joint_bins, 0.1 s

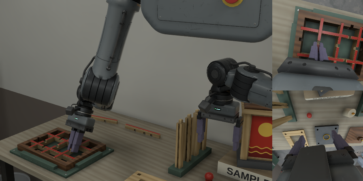R joints -5 19 -73 122 2 -103 72, 122 16 178, 0 0 -100, 0 -100 0, 94. L joints -19 8 29 83 53 -92 -88, 95 538 32, -43 5 -90, 12 99 0, 8. Torso joints 624. Base. Camera -860 -285 660, 82 48 -31, 51 -86 0

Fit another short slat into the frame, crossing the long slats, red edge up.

128 128 128 128 128 128 128 255 129 128 128 127 128 129 128 0 128 128 128 128
